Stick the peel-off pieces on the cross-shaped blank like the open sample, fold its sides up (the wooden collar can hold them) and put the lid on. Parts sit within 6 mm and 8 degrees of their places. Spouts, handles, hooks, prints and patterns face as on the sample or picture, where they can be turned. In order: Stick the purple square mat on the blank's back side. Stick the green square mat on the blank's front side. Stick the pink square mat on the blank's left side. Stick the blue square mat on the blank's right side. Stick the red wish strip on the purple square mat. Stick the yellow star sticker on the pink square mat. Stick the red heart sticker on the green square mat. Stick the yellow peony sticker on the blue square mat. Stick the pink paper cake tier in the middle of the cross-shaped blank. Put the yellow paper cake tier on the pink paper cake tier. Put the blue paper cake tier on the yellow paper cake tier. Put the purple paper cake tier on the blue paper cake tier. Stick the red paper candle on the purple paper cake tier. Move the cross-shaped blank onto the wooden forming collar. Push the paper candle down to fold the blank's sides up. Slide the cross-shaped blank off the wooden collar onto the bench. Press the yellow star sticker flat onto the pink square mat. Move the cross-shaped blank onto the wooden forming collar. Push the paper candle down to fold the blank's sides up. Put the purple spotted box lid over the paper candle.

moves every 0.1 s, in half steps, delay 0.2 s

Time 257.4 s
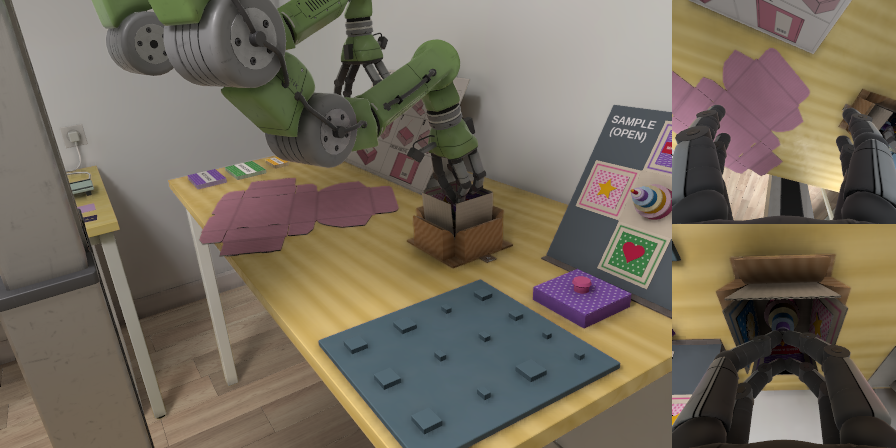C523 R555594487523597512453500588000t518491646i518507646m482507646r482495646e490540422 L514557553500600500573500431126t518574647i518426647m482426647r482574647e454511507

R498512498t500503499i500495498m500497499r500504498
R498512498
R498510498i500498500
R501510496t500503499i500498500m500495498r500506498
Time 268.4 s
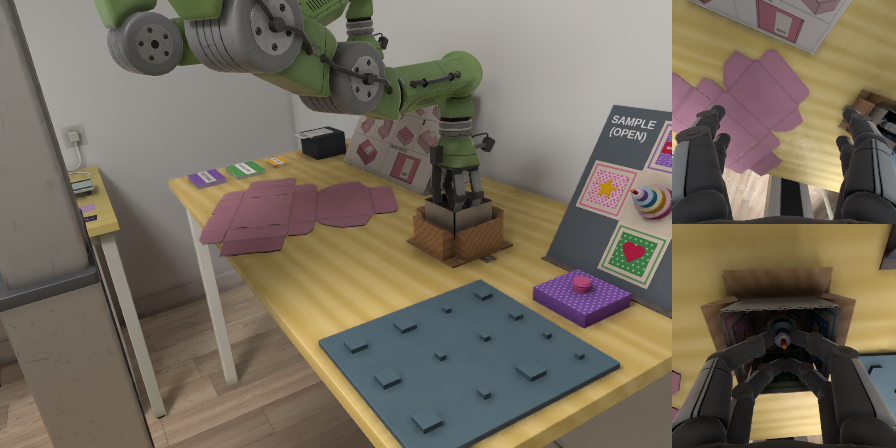C523 R550601484496600492546494411013t519484646i518514646m482507646r482496646e501525433 L514557553500600500573500431126t518574647i518426647m482426647r482574647e453511507

hold
hold
hold
R499496496
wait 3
R496502497
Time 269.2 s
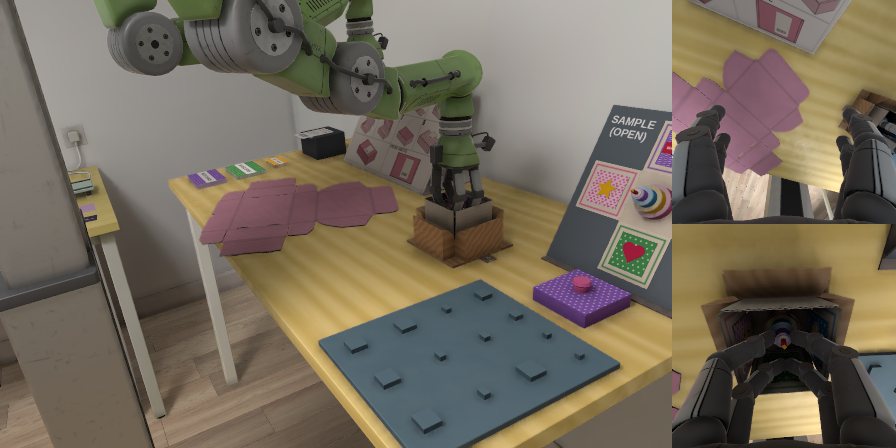C523 R550600484496600492546494411013t519484646i518514646m482507646r482496646e501525433 L514557553500600500573500431126t518574647i518426647m482426647r482574647e453511507

R496506497
R498506498
R498504498
R497502495500498498500
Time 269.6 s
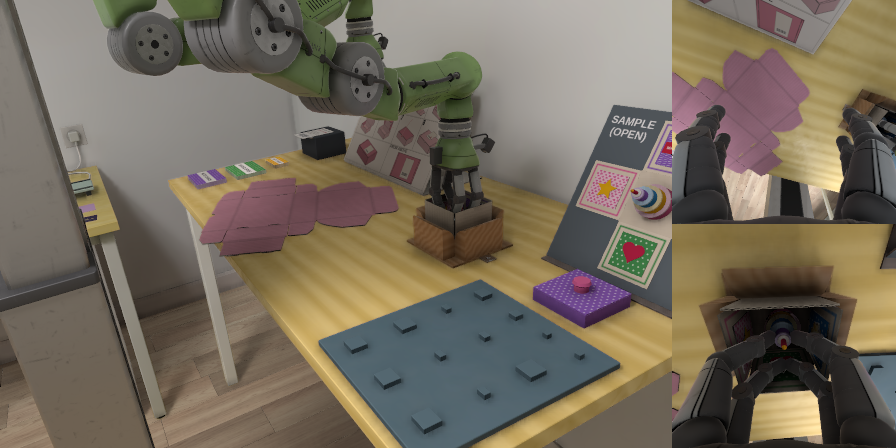C523 R550601484496600492546494411013t519485646i518514646m482507646r482496646e501525433 L514557553500600500573500431126t518574647i518426647m482426647r482574647e453511507

R495502495501498496500
R495500495503500494500
R493498495t500506498i500491497m500491496r500511495
R493498495503500496500i500492497m500492496r500510496
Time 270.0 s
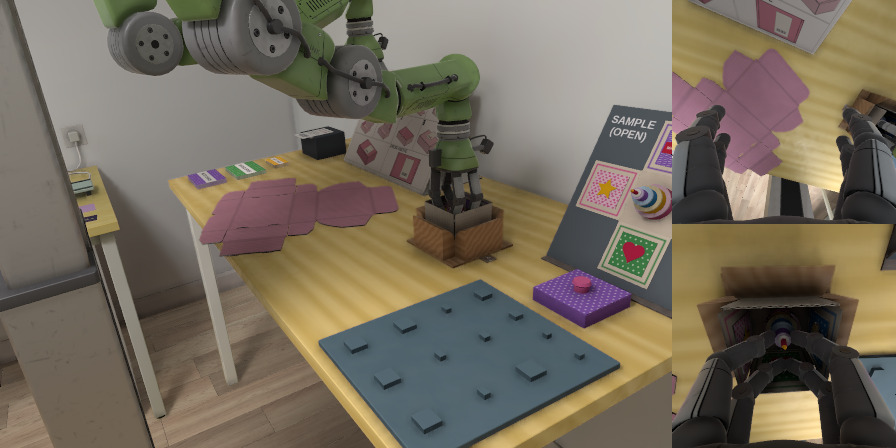C523 R550602484499600492547494412013t519485646i518514646m482507646r482496646e499527431 L514557553500600500573500431126t518574647i518426647m482426647r482574647e453511507

R495498495503500494500
hold
hold
Ri500491497m500490496r500510495
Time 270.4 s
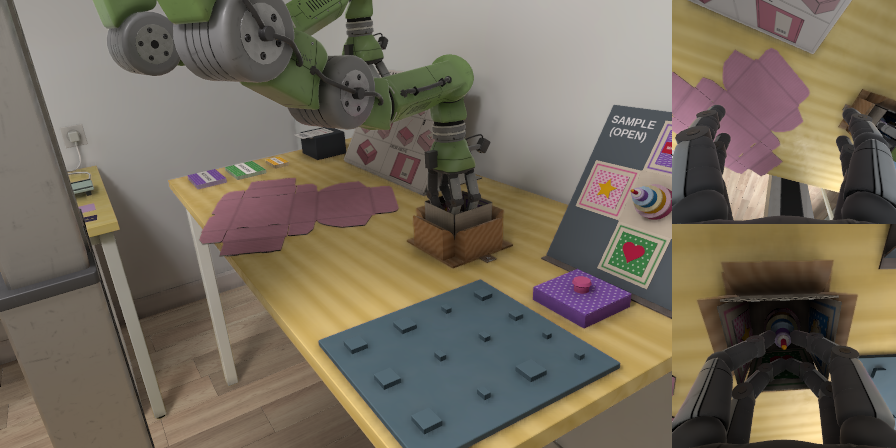C523 R549602483502600494546494412013t519485646i518514646m482508646r482496647e497529430 L514557553500600500573500431126t518574647i518426647m482426647r482574647e453511507

Ri500492497m500491496
hold
R498496498
R498492498
R498490498500500502500
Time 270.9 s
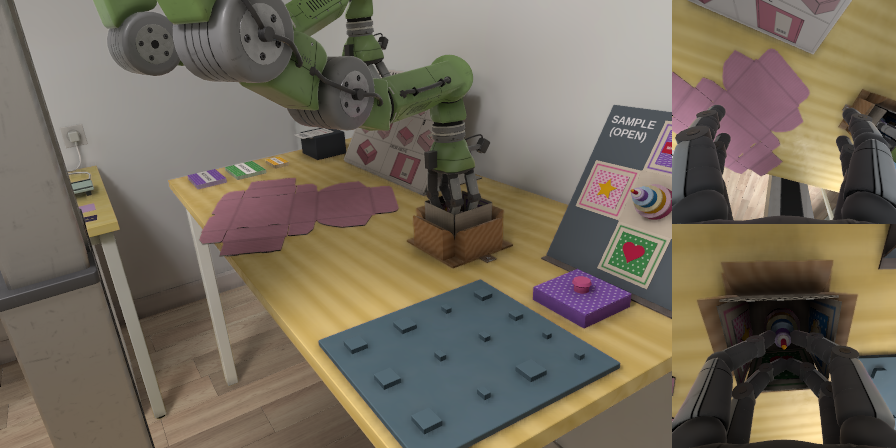C523 R549602483502600494546494412013t519485646i518514646m482508646r482497646e497529429 L514557553500600500573500431126t518574647i518426647m482426647r482574647e453511507

R500490498497500506500
R500492500497500508500t500507497i500490496m500489495r500511494
R500496498497500508500t500506498i500492497m500491496r500509496
R498498498
